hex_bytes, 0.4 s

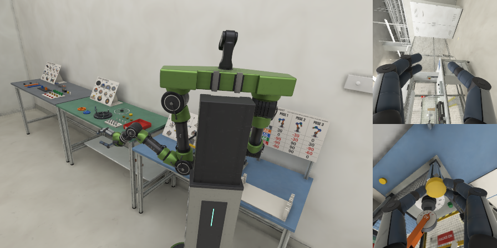R 536 792 1590, 0 100 0, 40 0 -92, 30, tips 0 -24 144, 12 23 146, -12 23 146. L -468 666 1204, -97 7 25, 7 100 -2, 49, tips 0 34 146, 12 -33 146, -12 -32 146. Base. Camera 1842, 3 41 91, 100 -6 0

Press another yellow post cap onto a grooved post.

8057F988F7F17E17F8E1D8008008008008008008008008008008008008008008009C0800800800800800800800800800800800800
